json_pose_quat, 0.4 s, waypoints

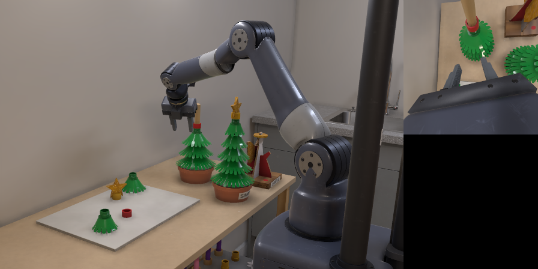R 638 -258 220, 17 -50 -85, -95 -31 0, 48. Base. Camera -239 1067 588, 50 -83 -24, -85 -52 3
{"arm": {"position": [0.638, -0.258, 0.220], "rotation": [0.158, 0.779, -0.565, 0.222], "gripper": 0.048}, "base": [0.000, 0.000, 0.000]}

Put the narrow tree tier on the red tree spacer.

{"arm": {"position": [0.703, -0.138, 0.180], "rotation": [0.089, 0.899, -0.369, 0.220]}}
